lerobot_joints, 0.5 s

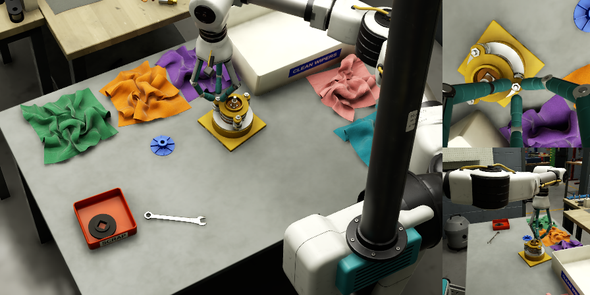R joints 95 22 -87 64 -96 93 -164, 673 -76 98, -7 -7 -99, 90 43 -10, 14, tips 0 -13 200, 12 6 199, -12 7 199. Torso joints 195. Base. Camera -283 482 1468, 49 -30 -82, -45 -89 6
{"j1.pos": 95.3, "j2.pos": 21.9, "j3.pos": -87.1, "j4.pos": 64.0, "j5.pos": -96.4, "j6.pos": 93.5, "j7.pos": -163.8, "grip.pos": 8, "thumb_x.pos": 0.0, "thumb_y.pos": -13.4, "thumb_z.pos": 199.5, "index_x.pos": 11.7, "index_y.pos": 6.5, "index_z.pos": 199.3, "middle_x.pos": -11.6, "middle_y.pos": 7.2, "middle_z.pos": 199.4, "t1.pos": 194.6, "forward.pos": 0.0, "left.pos": 0.0, "turn_left.pos": 0.0}

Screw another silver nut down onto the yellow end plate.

{"j1.pos": 94.5, "j2.pos": 22.0, "j3.pos": -87.3, "j4.pos": 64.1, "j5.pos": -97.0, "j6.pos": 92.5, "j7.pos": -163.2, "grip.pos": 0, "thumb_x.pos": 0.0, "thumb_y.pos": -9.1, "thumb_z.pos": 199.1, "index_x.pos": 6.5, "index_y.pos": 3.8, "index_z.pos": 199.3, "middle_x.pos": -7.6, "middle_y.pos": 4.2, "middle_z.pos": 199.4, "t1.pos": 194.6, "forward.pos": 0.0, "left.pos": 0.1, "turn_left.pos": 0.0}
